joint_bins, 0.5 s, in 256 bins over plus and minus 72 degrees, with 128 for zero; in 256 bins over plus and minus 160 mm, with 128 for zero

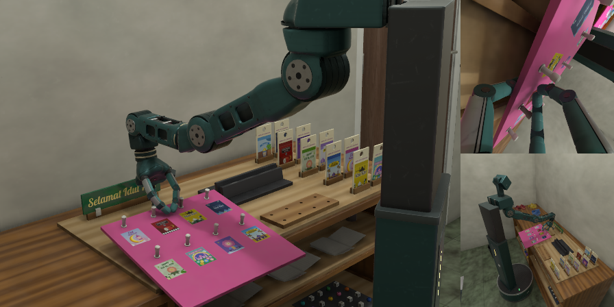R joints 18 55 39 2 -102 -166, 506 -110 82, -64 40 -66, -56 35 75, 20, tips 0 -36 153, 8 4 153, -8 5 153. Torso joints 643. Base. Camera -239 1091 676, 40 -86 -30, -91 -41 -4

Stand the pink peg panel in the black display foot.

128 129 127 128 129 128 0 128 163 103 128 128 128 130 127 128 128 128 128 128
